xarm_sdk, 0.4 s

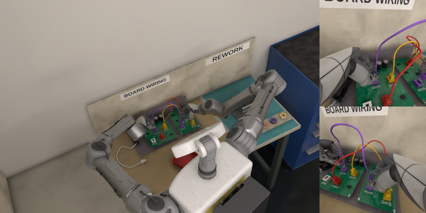R 560 -330 71, 18 55 -82, 96 -29 3, 1, tips 17 39 134, 17 64 135, 7 49 68, -11 47 60. L 654 -184 72, -12 -56 -82, -97 25 -3, 2, tips 16 -38 134, 17 -63 135, 7 -48 67, -11 -46 60. Base. Camera -412 494 1690, 54 -37 -76, -66 -75 -10
right.set_servo_cartesian([560.2, -329.6, 71.5, 178.2, -35.1, 74.4])
right.set_gripper_position(9)
right.move_thumb(16.7, 39.1, 133.5)
right.move_index(17.4, 64.3, 135.1)
right.move_middle(6.7, 48.6, 67.8)
right.move_ring(-10.8, 46.9, 60.4)
left.set_servo_cartesian([653.9, -183.9, 72.4, -178.0, -34.7, -105.7])
left.set_gripper_position(15)
left.move_thumb(16.5, -37.7, 133.5)
left.move_index(17.1, -62.9, 135.2)
left.move_middle(6.9, -48.5, 67.4)
left.move_ring(-10.8, -46.3, 59.9)
base.move(0.0, 0.0, 0.0)

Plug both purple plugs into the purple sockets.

right.set_servo_cartesian([560.6, -328.9, 72.5, 178.0, -35.1, 74.4])
right.set_gripper_position(4)
right.move_thumb(21.7, 75.0, 115.5)
right.move_index(24.1, 27.9, 115.8)
right.move_middle(6.6, 48.5, 67.8)
left.set_servo_cartesian([653.3, -182.5, 72.4, -178.0, -34.7, -105.6])
left.set_gripper_position(0)
left.move_thumb(22.5, -73.7, 116.5)
left.move_index(24.1, -27.8, 116.1)
left.move_middle(6.9, -48.5, 67.3)
left.move_ring(-10.8, -45.4, 60.5)
base.move(0.0, 0.1, 0.0)
